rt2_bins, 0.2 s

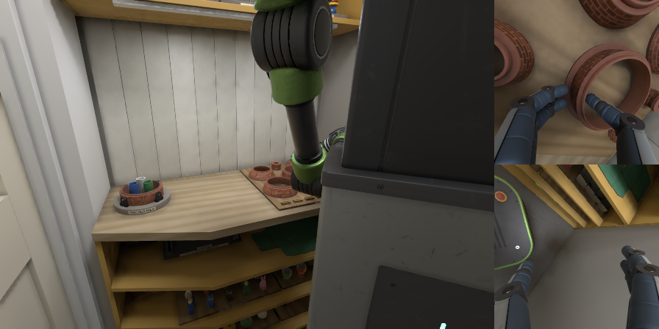R 310 -108 737, 45 8 -89, 89 -4 45, 126, tips 0 -75 146, 12 74 147, -12 74 147. L 615 216 864, 10 29 -95, 31 90 30, 25, tips 0 22 145, 12 -21 146, -12 -21 147. Base. Camera -397 110 1239, 87 37 -32, 39 -92 0

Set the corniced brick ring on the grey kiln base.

0 128 128 128 128 128 128 0 128 128 128 128 128 128 128 128 128 127 128 128 128 128 128 204 128 128 128 128 128 128 128 128 128 128 128 128
